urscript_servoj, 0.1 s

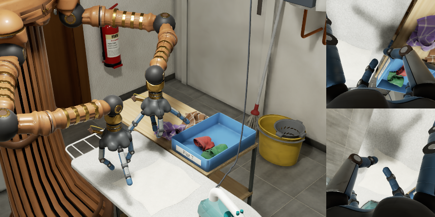R joints 63 84 -105 124 77 -81 18, 548 -276 972, 0 0 -100, 71 70 0, 27, tips 0 -24 179, 144 0 160, 0 23 179, -145 0 159. L joints 22 85 -100 102 83 -82 30, 619 -23 991, 0 1 -100, -64 77 1, 28, tips 0 24 179, 145 0 159, 0 -24 179, -146 0 158. Torso joints 410. Base. Camera 1269 -1575 2124, -32 80 -52, 93 36 -2
servoj([1.0921, 1.4729, -1.8332, 2.1565, 1.3360, -1.4058, 0.3189]) # right
rq_move(219) # right
set_thumb([0.000, -0.024, 0.179]) # right
set_index([0.144, 0.000, 0.160]) # right
set_middle([0.000, 0.023, 0.179]) # right
set_ring([-0.145, 0.000, 0.159]) # right
servoj([0.3902, 1.4838, -1.7390, 1.7806, 1.4472, -1.4296, 0.5243]) # left
rq_move(218) # left
set_thumb([0.000, 0.024, 0.179]) # left
set_index([0.145, 0.000, 0.159]) # left
set_middle([0.000, -0.024, 0.179]) # left
set_ring([-0.146, 0.000, 0.158]) # left
set_torso([0.410])
set_base([0.000, 0.000, 0.0000])

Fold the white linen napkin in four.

servoj([1.0976, 1.4654, -1.8507, 2.1560, 1.3212, -1.3953, 0.3521]) # right
set_index([0.147, 0.000, 0.157]) # right
set_ring([-0.147, 0.000, 0.157]) # right
servoj([0.3426, 1.4711, -1.7431, 1.7250, 1.4410, -1.4142, 0.3616]) # left
set_thumb([0.000, 0.023, 0.179]) # left
set_index([0.146, 0.000, 0.158]) # left
set_ring([-0.146, 0.000, 0.157]) # left
set_torso([0.413])
set_base([0.000, 0.000, -0.0004])
